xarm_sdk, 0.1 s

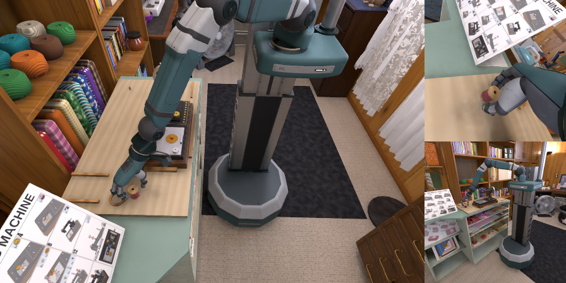R 503 -510 924, 0 0 -100, 62 -78 0, 47, tips 15 16 124, 21 78 126, 4 78 125. Base. Camera 883 -262 1606, -66 0 -75, -2 100 2
arm.set_servo_cartesian([503.5, -509.8, 923.7, 180.0, -0.1, 38.4])
arm.set_gripper_position(421)
arm.move_thumb(15.3, 15.5, 124.0)
arm.move_index(20.9, 77.8, 125.5)
arm.move_middle(4.1, 78.2, 125.4)
base.move(0.0, 0.0, 0.0)

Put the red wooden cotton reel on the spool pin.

arm.set_servo_cartesian([503.5, -509.8, 923.9, 179.9, 0.1, 38.3])
arm.set_gripper_position(335)
arm.move_thumb(15.3, 20.5, 124.0)
arm.move_index(20.9, 72.8, 125.5)
arm.move_middle(4.1, 73.2, 125.4)
base.move(0.1, 0.0, 0.0)
